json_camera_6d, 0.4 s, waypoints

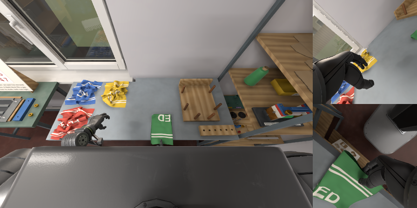R 32 260 721, 0 -73 68, 0 68 73, 4, tips 13 28 105, 20 45 106, 5 45 106, -8 34 55, -18 33 50. L -299 110 621, 3 28 96, -13 95 -27, 41, tips 12 -13 105, 20 -66 105, 5 -66 105, -8 -33 56, -18 -33 50. Base. Head 0 62. Camera 762, 0 -47 -88
{"right": {"position": [0.032, 0.260, 0.721], "rotation": [1.000, 0.000, 0.004, -0.002, 0.683, 0.730], "gripper": 0.004, "thumb": [0.013, 0.028, 0.105], "index": [0.020, 0.045, 0.106], "middle": [0.005, 0.045, 0.106], "ring": [-0.008, 0.034, 0.055], "little": [-0.018, 0.033, 0.050]}, "left": {"position": [-0.299, 0.110, 0.621], "rotation": [0.991, 0.121, -0.065, -0.134, 0.952, -0.274], "gripper": 0.041, "thumb": [0.012, -0.013, 0.105], "index": [0.020, -0.066, 0.105], "middle": [0.005, -0.066, 0.105], "ring": [-0.008, -0.033, 0.056], "little": [-0.018, -0.033, 0.050]}, "base": [0.000, 0.000, 0.000], "head": [0.001, 1.081]}

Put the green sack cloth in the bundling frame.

{"right": {"position": [0.032, 0.259, 0.720], "rotation": [1.000, -0.002, 0.004, -0.002, 0.684, 0.729], "gripper": 0.000, "thumb": [0.013, 0.037, 0.103], "index": [0.019, 0.038, 0.104], "middle": [0.005, 0.038, 0.104], "ring": [-0.008, 0.034, 0.055], "little": [-0.017, 0.033, 0.050]}, "left": {"position": [-0.299, 0.110, 0.621], "rotation": [0.991, 0.121, -0.064, -0.134, 0.952, -0.274], "gripper": 0.040, "thumb": [0.013, -0.013, 0.105], "index": [0.020, -0.066, 0.105], "middle": [0.005, -0.066, 0.106], "ring": [-0.008, -0.033, 0.056], "little": [-0.017, -0.033, 0.050]}, "base": [0.000, 0.000, 0.000], "head": [0.001, 1.081]}
